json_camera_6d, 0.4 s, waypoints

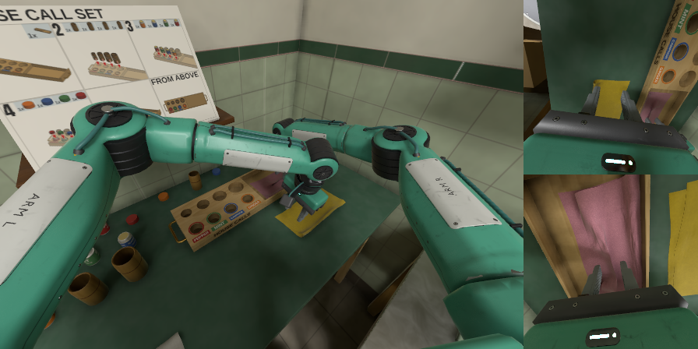R 83 -2 853, -1 76 65, 63 51 -59, 36. L 96 106 581, -11 67 73, -62 -63 47, 40. Base. Head -8 40. Camera 1416, 0 -76 -65
{"right": {"position": [0.083, -0.002, 0.853], "rotation": [0.777, -0.404, 0.483, 0.630, 0.507, -0.589], "gripper": 0.036}, "left": {"position": [0.096, 0.106, 0.581], "rotation": [-0.775, 0.402, -0.487, -0.621, -0.626, 0.472], "gripper": 0.040}, "base": [0.000, 0.000, 0.000], "head": [-0.139, 0.698]}

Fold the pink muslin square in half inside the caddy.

{"right": {"position": [0.083, 0.018, 0.870], "rotation": [0.776, -0.404, 0.483, 0.630, 0.506, -0.589], "gripper": 0.036}, "left": {"position": [0.096, 0.106, 0.581], "rotation": [-0.775, 0.403, -0.487, -0.621, -0.625, 0.472], "gripper": 0.040}, "base": [0.000, 0.000, 0.000], "head": [-0.139, 0.697]}
